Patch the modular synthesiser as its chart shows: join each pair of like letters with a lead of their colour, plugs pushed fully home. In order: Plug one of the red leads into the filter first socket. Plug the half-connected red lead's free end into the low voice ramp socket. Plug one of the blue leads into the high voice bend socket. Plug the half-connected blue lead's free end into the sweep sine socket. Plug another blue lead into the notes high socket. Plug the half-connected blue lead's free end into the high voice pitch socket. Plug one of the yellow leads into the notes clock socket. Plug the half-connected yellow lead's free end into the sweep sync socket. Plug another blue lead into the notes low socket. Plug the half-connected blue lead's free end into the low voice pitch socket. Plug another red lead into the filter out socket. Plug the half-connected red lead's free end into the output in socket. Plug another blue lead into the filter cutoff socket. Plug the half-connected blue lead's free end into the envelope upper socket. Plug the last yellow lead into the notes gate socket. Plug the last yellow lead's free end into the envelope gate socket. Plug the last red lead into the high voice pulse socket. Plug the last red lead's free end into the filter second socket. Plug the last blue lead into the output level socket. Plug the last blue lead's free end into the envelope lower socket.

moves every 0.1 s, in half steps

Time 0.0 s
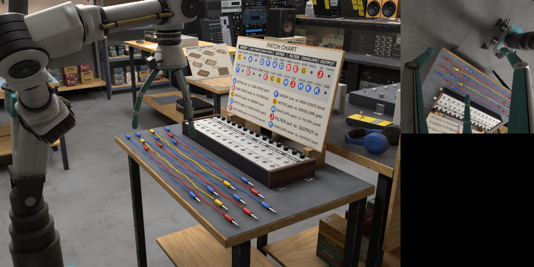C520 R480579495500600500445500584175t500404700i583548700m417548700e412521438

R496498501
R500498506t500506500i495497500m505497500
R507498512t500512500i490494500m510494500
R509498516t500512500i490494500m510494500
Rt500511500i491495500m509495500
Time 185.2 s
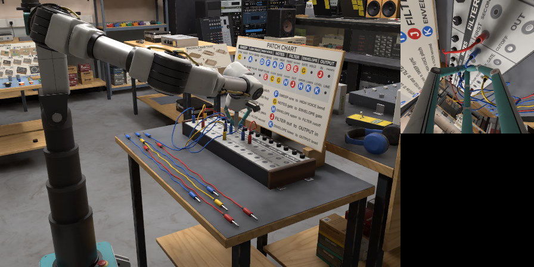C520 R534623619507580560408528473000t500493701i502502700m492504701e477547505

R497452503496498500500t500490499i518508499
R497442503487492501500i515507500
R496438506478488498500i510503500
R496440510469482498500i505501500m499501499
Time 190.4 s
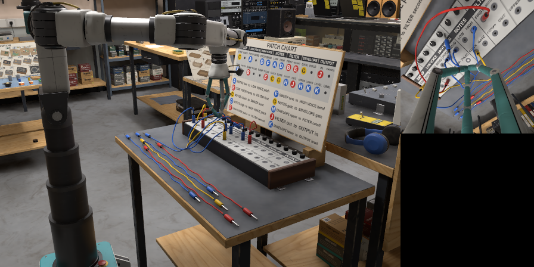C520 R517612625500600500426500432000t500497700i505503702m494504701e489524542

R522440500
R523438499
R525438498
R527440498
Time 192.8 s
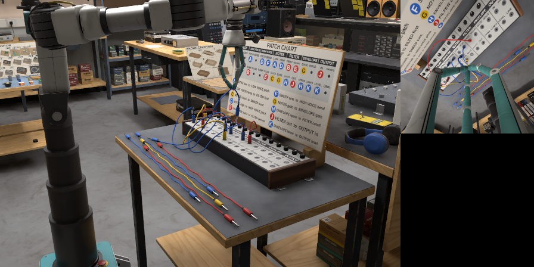C520 R529582612500600500426500432000t500497700i505503702m494504701e488511533

hold
hold
hold
hold
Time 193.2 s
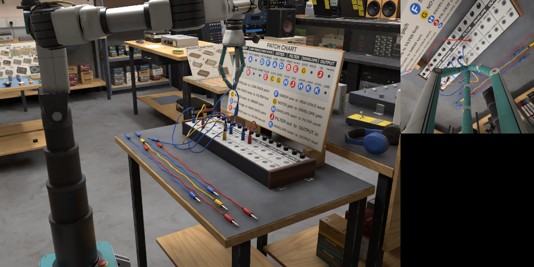C520 R529582612500600500426500432000t500497700i505503702m494504701e488511533

hold
hold
hold
hold
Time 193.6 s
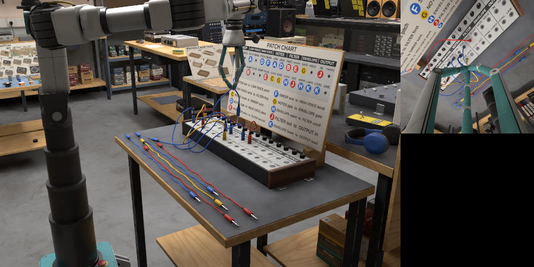C520 R529582612500600500426500432000t500497700i505503702m494504701e488511533

hold
hold
hold
hold
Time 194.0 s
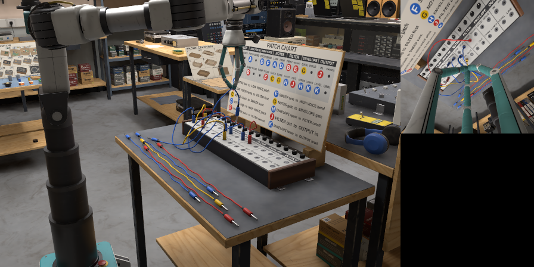C520 R529582612500600500426500432000t500497700i505503702m494504701e488511533

hold
hold
hold
hold
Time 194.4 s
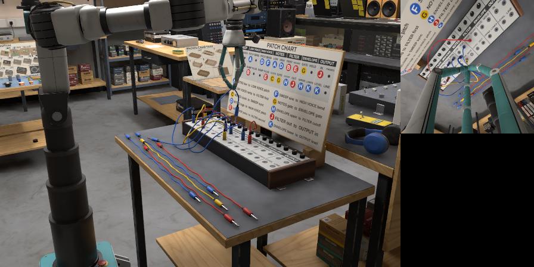C520 R529582612500600500426500432000t500497700i505503702m494504701e488511533

hold
hold
hold
hold
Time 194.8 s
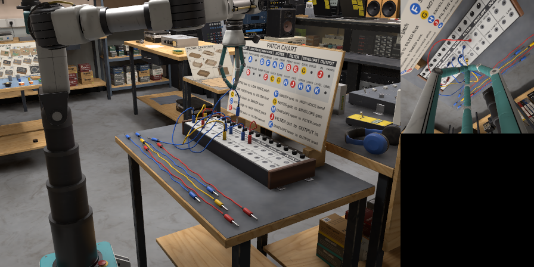C520 R529582612500600500426500432000t500497700i505503702m494504701e488511533

hold
hold
hold
hold
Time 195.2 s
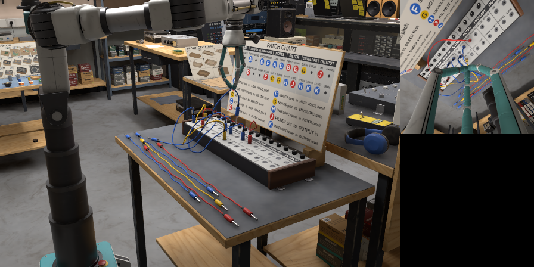C520 R529582612500600500426500432000t500497700i505503702m494504701e488511533

hold
hold
hold
hold
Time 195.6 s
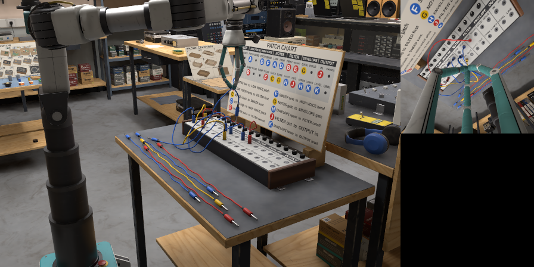C520 R529582612500600500426500432000t500497700i505503702m494504701e488511533

hold
R499486507
R502478514
R505480524
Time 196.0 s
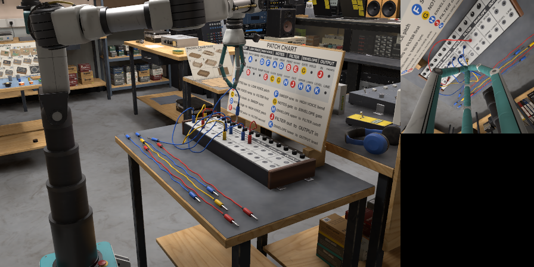C520 R529580613500600500426500432000t500497700i505503702m494504701e488510534

R506492530
R507508527
R505522522
R502532514
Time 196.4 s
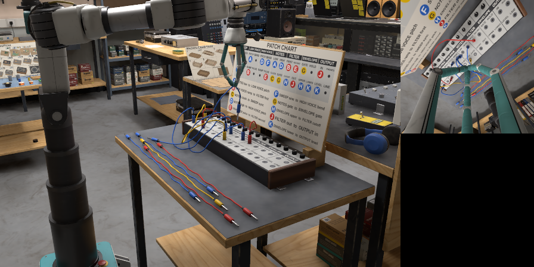C520 R531581617500600500426500432000t500497700i505503702m494504701e489511539

R499536509
R498538505
R497538503
R496536501
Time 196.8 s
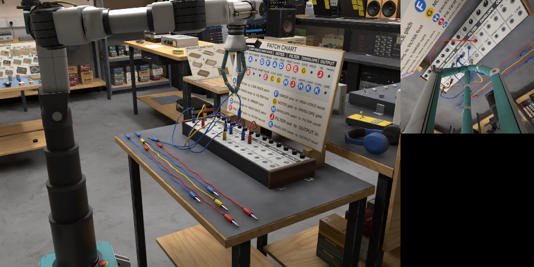C520 R531587618500600500426500432000t500497700i505503702m494504701e489514540

R498532501
R498522501
hold
hold
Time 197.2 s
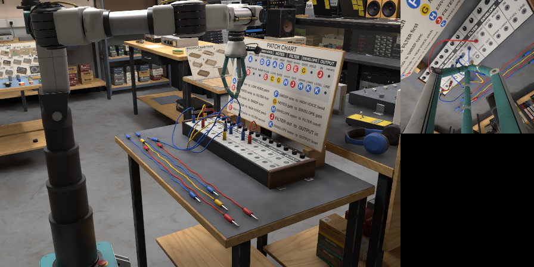C520 R531592618500600500426500432000t500497700i505503702m494504701e489516540

hold
hold
hold
hold
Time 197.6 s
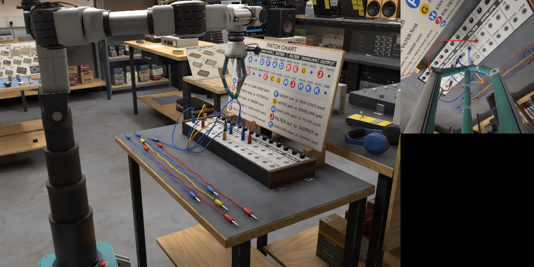C520 R531592618500600500426500432000t500497700i505503702m494504701e489516539

hold
hold
hold
hold
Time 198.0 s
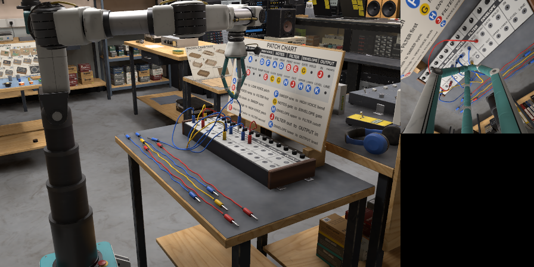C520 R531592618500600500426500432000t500497700i505503702m494504701e489516539

hold
hold
hold
hold
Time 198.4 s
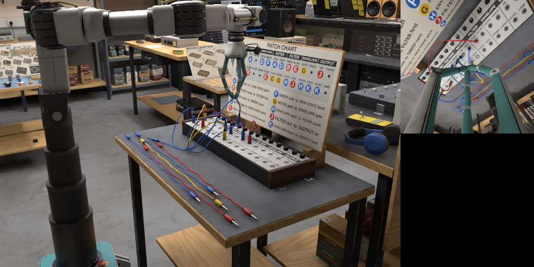C520 R531592618500600500426500432000t500497700i505503702m494504701e489516539

hold
hold
R496502501
R496506501
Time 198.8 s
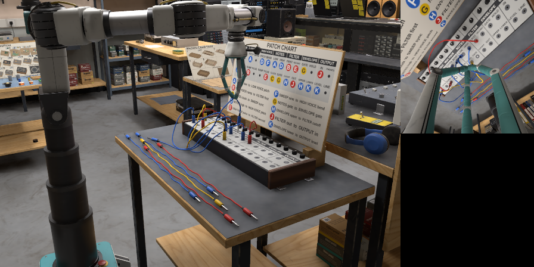C520 R531592618500600500426500432000t500497700i505503702m494504701e489516539

R495510504
R495512504
R497512503
R496512501
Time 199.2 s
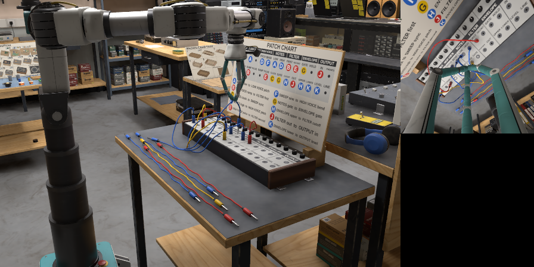C520 R531595618500600500426500432000t500497700i505503702m494504701e489517540

R496512501
R496512501
R496512501
R496512501
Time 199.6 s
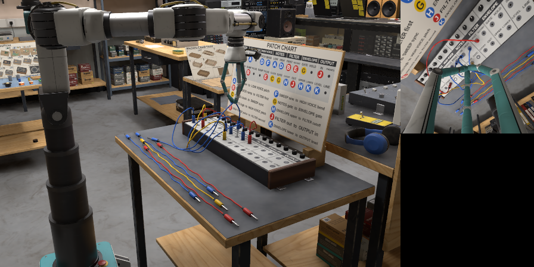C520 R531597618500600500426500432000t500497700i505503702m494504701e489519540

R496512501
R498510501
R498506501
hold
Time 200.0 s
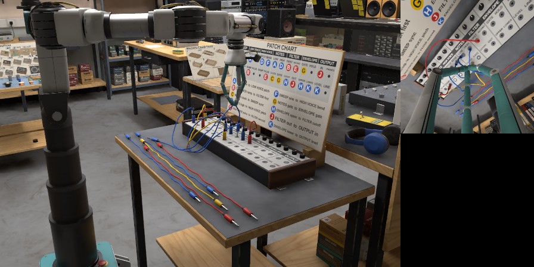C520 R531599618500600500426500432000t500497700i505503702m494504701e489520540

hold
R496498501
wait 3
R493500499
R490504497
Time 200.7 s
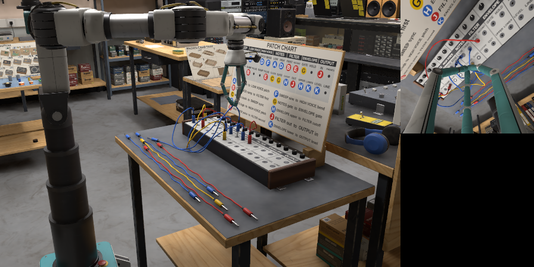C520 R531600618500600500426500432000t500497700i505503702m494504701e489520540

R488506496
R488506496i481489491
Rt500505497i488493494m511494494
R493500499t500491499i503501497m497501497
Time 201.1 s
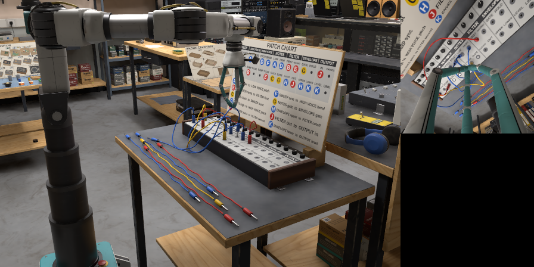C520 R530601618500600500426500432000t500497700i505503702m494504701e489520539

Rt500483500i513507498m488507498
Rt500482501i515509499m486508500
Rt500490501
Rt500497500i504503500m497502500
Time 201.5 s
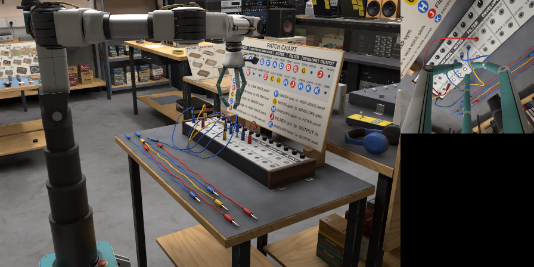C520 R529601618500600500426500432028t500479700i517510699m482510699e489520538

hold
R499500503
R503506507
R508516514
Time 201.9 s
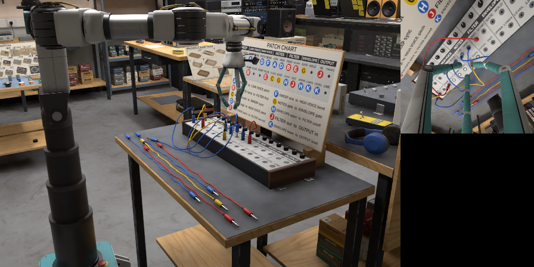C520 R530601618500600500426500432032t500478700i519511699m481511699e489521539

R510526520
R511532522
R509536518
R508536514
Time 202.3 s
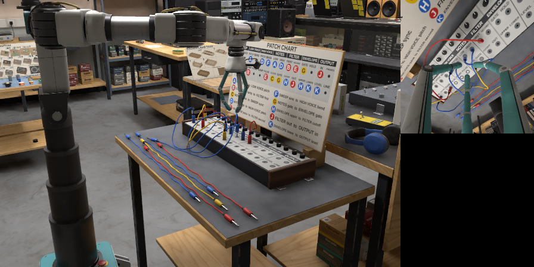C520 R532607621499600500426499432032t500478700i519511699m481511699e489523543

R504538511
R503540507
R500540506i499499500
R500536504t500503500i498498500m502499500
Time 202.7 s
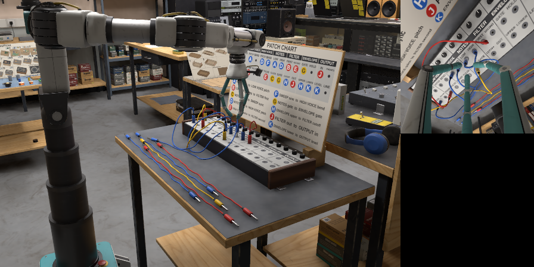C520 R533613622499600500426499432032t500478700i520512700m481511699e489527546

R497530503t500503499i496497499m503498499
R496520501t500507498i491494497m508495498
R496510501t500501500i500499500m499500500
Rt500503499i497497499m503499499
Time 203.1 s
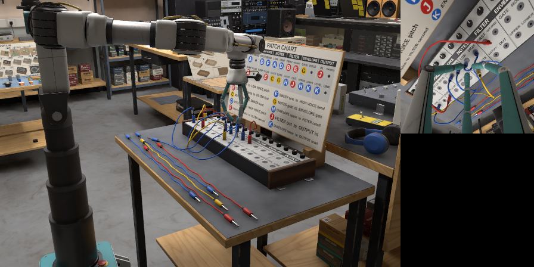C520 R533618622500600500426500432021t500483698i515510698m486508698e489529546

Rt500498501i501499501m497502501
Rt500501500i498497500m503499500
Rt500505499i493495498m507496498
Rt500499501i500499501m498501501
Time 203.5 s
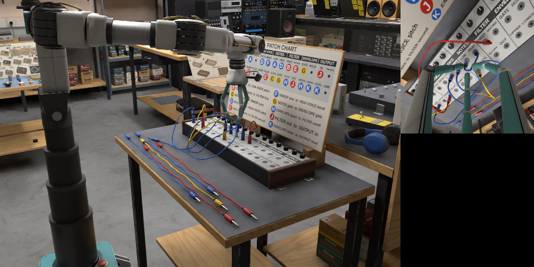C520 R533618622500600500426500432019t500484699i515510698m488507698e489529546

Rt500497501
Rt500495501i504500502m494503502
Rt500498500
hold
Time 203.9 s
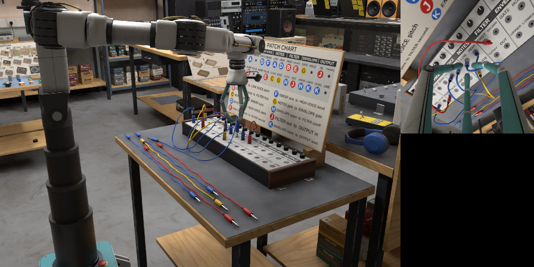C520 R533618622500600500426500432025t500481700i517509700m484509699e489529546

Rt500501500i500500499
Ri498499499
R500498500t500505500i495497500m504498500
R504498499t500505500i496498500
R504498500t500505500i496498500m504498500
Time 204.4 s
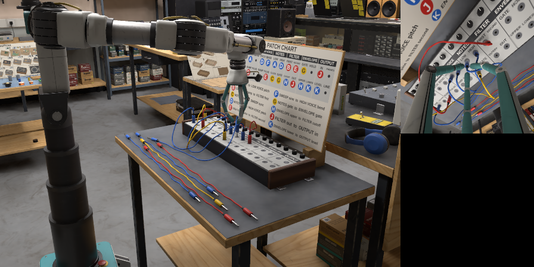C520 R534618622500600500426500432017t500486699i513507699m487508699e489529546

Rt500505500i495498500m504498500
Rt500505500m504498500
R496498500t500505500i496498500m504498500
R494504500t500505500i496497500m504498500
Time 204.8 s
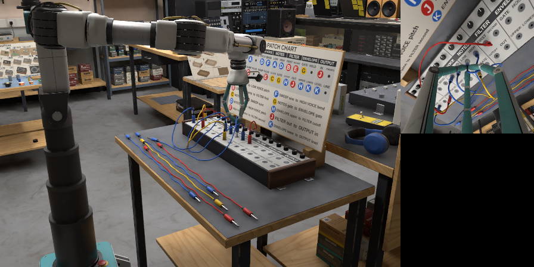C520 R534618622500600500426500432007t500491699i508505700m491505699e489529547

R496516500t500505500i496497500m504498500
R496526501t500499500i500499500m504498500
R496536501t500504499i495497498m504497499
R498540501t500509497i489494496m510494496
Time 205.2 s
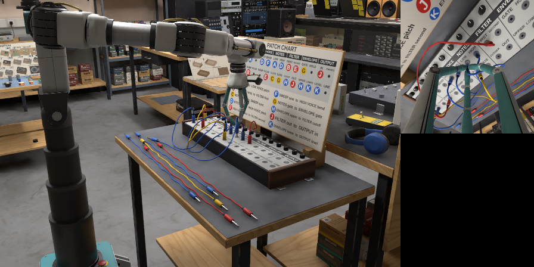C520 R534621622500600500426500432005t500492700i508504700m493504700e489531547

R497542499i488494496
R497536497
Rt500510497i488493496m511493496
Rt500511496i487492495m512493495
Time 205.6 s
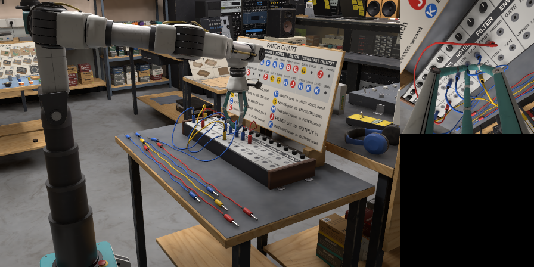C520 R534625622500600500426500432003t500493700i507504699m493504700e488533548

Rt500512495i485491494m514492494
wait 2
R496510500
R496504500t500505497i492495496m508495496
R496498500t500495499i502501499m498501499
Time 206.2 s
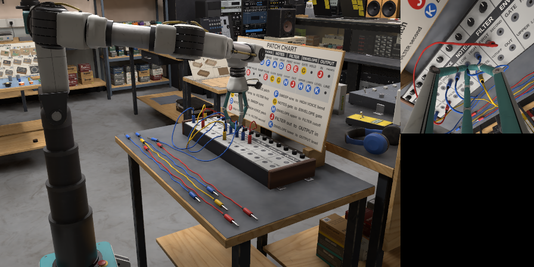C520 R534625622500600500426500432003t500493699i507504699m493504699e488533548

R497490499t500489500i509505500m491505500e501490497
R497474499t500488501i510506501m490506501
R496454500t500492501i511506501
R493426499t500498500i510504501m498502500
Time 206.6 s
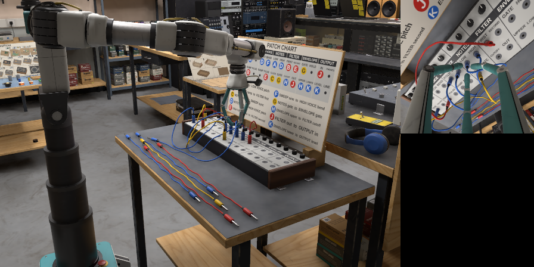C520 R534622622500600500426500432023t500481699i513509699m483509699e489531547

R487402501i508503501
R467388503503496501500i503501501
R444390505504490500500i498499500
R424410505511480500500i496498500
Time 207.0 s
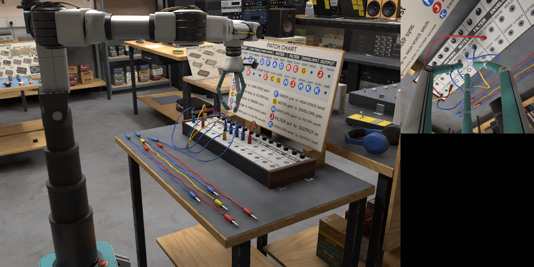C520 R528604623500600502429501430027t500481699i519511700m484510699e489522543

R415434504515470500500
R411456504520462501500
R409470504520458503500
R407478505522456502500
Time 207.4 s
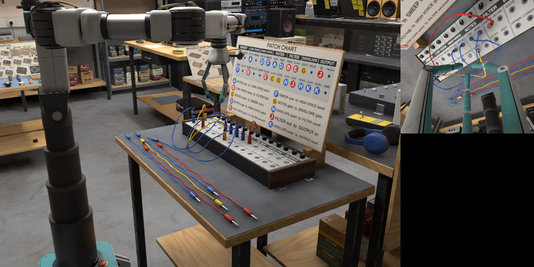C520 R516597624499599511443509419025t500481699i517509700m484510699e489520531

R407486505522456502500
R408492507522458502500
R407496510522458502500
R408500513522458502500
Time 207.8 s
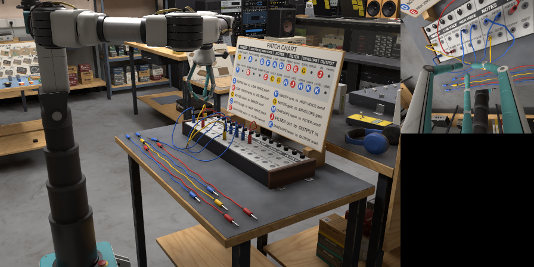C520 R498595626494597525467521408025t500481699i517509700m484510699e487523522

R409504515522456502500
R409508515522456502500e489530468
R411512519522458502500e490530470
R414514522524458501500e490532476
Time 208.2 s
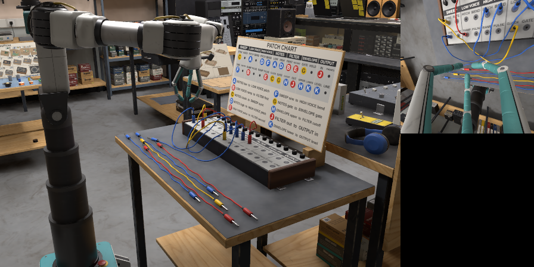C520 R483597629486593534490533406025t500481699i517509700m484510699e485527517

R415520526522458502500
R419524529522456502500
R421530534522456502500
R427536538524458501500
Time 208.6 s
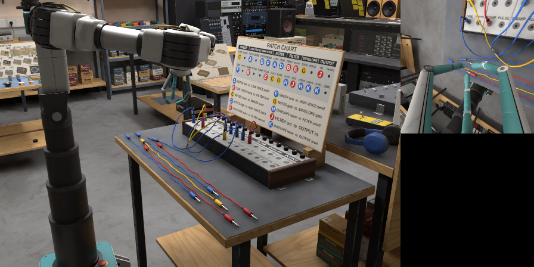C520 R469601634476588541513545412025t500481699i517509700m484510699e484534516

R430542541524458501500
R437548543524458501500
R443556545524458501500
R452562545524458501500
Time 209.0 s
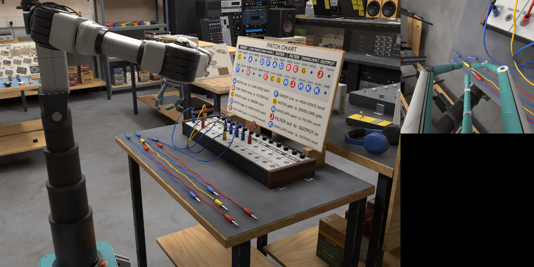C520 R459609642465582545533556424025t500481699i517509700m484510699e483544520

R459570542523458499500
R466576539522458500500
R471582535522458500500
R478592531520464501500
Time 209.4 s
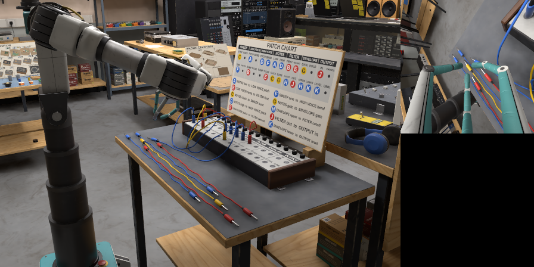C520 R453622648453576545550565442025t500481699i517509700m484510699e481556527

R482602525515472500500
R486596519511484500500
R489582511
R493552505
